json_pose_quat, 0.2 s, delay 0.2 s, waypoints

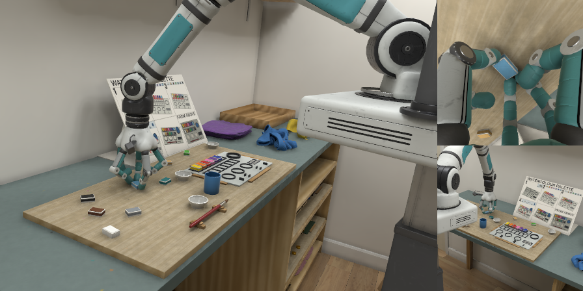R 571 294 32, 0 0 -100, 98 -18 0, 27, tips 0 -33 147, 26 -8 108, 9 12 146, -9 13 147, -26 -8 109. Base. Camera -186 875 406, 62 -74 -27, -75 -65 9
{"arm": {"position": [0.571, 0.294, 0.032], "rotation": [0.000, 0.770, 0.638, 0.000], "gripper": 0.027, "thumb": [0.000, -0.033, 0.147], "index": [0.026, -0.008, 0.108], "middle": [0.009, 0.012, 0.146], "ring": [-0.009, 0.013, 0.147], "little": [-0.026, -0.008, 0.109]}, "base": [0.000, 0.000, 0.000]}

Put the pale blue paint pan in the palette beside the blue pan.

{"arm": {"gripper": 0.011, "thumb": [0.000, -0.025, 0.145], "index": [0.025, -0.008, 0.108], "middle": [0.006, 0.009, 0.147], "ring": [-0.006, 0.009, 0.145], "little": [-0.026, -0.008, 0.108]}}
